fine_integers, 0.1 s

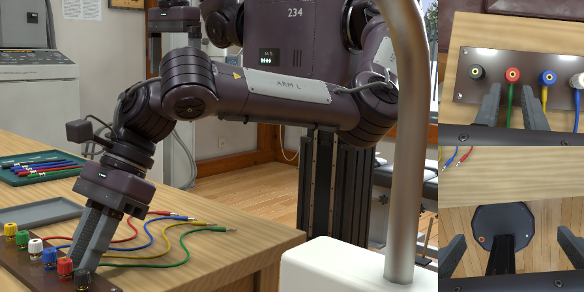R 364 -93 1101, 0 0 -100, 0 -100 0, 110. L 711 148 880, 50 0 -87, 0 -100 0, 24. Camera 1005 693 1151, -69 -70 -20, -72 70 2
36418,-9318,110144,31402,2,-31,11000,71052,14791,88027,-30327,74,-8147,2445

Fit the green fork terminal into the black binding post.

36416,-9320,110146,31406,0,-14,11000,71035,14809,87622,-30335,62,-8177,2445
